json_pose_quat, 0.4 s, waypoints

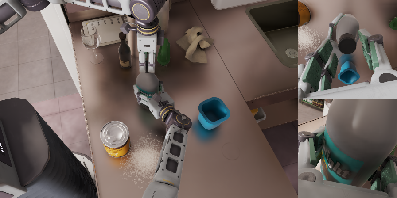R 624 9 115, -1 99 -17, 100 1 0, 76. L 625 -4 288, 0 0 -100, 55 84 0, 52. Camera 364 -458 930, 25 43 -86, 87 -50 0
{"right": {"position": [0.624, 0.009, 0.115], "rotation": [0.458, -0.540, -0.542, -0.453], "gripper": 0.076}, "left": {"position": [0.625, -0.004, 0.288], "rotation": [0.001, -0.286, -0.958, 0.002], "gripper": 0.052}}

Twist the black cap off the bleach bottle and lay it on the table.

{"right": {"position": [0.624, 0.009, 0.114], "rotation": [0.458, -0.541, -0.542, -0.453], "gripper": 0.067}, "left": {"position": [0.625, -0.004, 0.270], "rotation": [0.001, -0.286, -0.958, 0.001]}}
